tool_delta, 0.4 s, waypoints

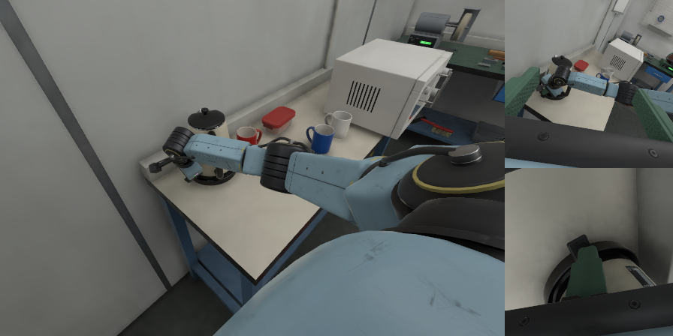R -217 554 580, -15 90 41, -65 -40 64, 0. L -294 116 120, 38 11 92, 92 -17 -36, 110. Camera 605, 0 67 74, 100 0 0

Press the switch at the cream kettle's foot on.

R500508441500502500546 L500500500
